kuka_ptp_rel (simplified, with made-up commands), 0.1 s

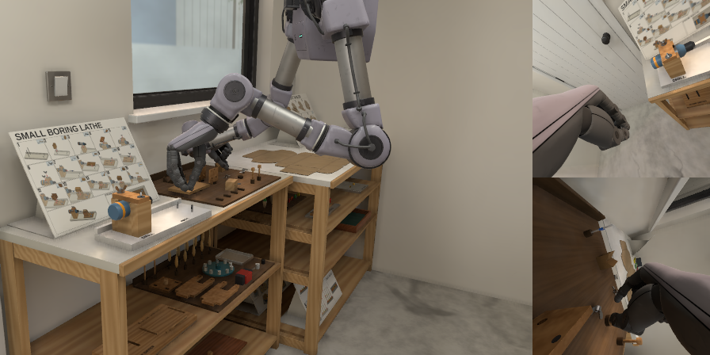R joints 8 16 58 -29 -104 86, 270 -530 60, -61 -4 -79, -18 -97 19, 8, tips 15 30 124, 22 63 126, 5 43 74, -11 40 66, -27 38 59. L joints -20 10 135 0 -80 0, 345 322 213, -3 16 -99, -100 5 4, 0, tips 15 -41 124, 21 -51 125, 5 -50 125, -11 -51 122, -29 -52 109. Torso joints 787. Base. Camera 252 1329 493, -7 -97 -25, -100 6 4

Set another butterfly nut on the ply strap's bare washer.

R: PTP_REL {A1 -2.21, A2 -0.47, A3 2.80, A4 -2.25, A5 2.11, A6 -2.34}
R: GRIP(0.6)
R: SET_thumb({thumb_x 1.0, thumb_y 3.0, thumb_z -2.0})
R: SET_index({index_x 0.0, index_y -4.0, index_z -2.0})
L: PTP_REL {A1 0.04, A2 -0.07, A3 -0.02, A4 -0.03, A5 -0.01, A6 -0.05}
